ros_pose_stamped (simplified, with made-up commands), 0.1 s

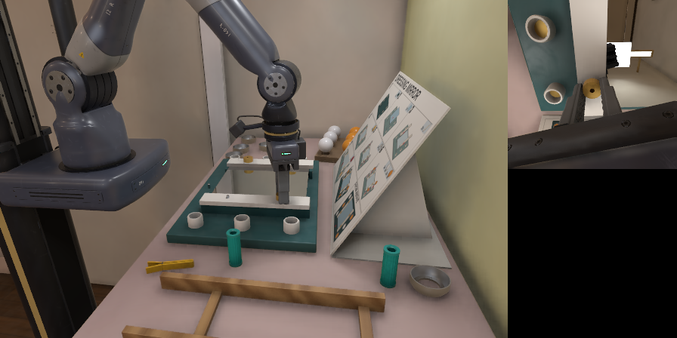R 486 -36 65, 0 0 -100, -26 97 0, 23. Base. Camera 558 -658 375, -19 91 -37, 98 18 -5
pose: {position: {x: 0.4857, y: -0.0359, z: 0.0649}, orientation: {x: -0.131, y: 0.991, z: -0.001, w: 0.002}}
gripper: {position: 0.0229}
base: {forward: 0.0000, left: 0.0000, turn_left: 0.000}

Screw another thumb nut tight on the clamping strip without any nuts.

pose: {position: {x: 0.4845, y: -0.0359, z: 0.0652}, orientation: {x: 0.109, y: 0.994, z: -0.002, w: 0.001}}
gripper: {position: 0.0003}
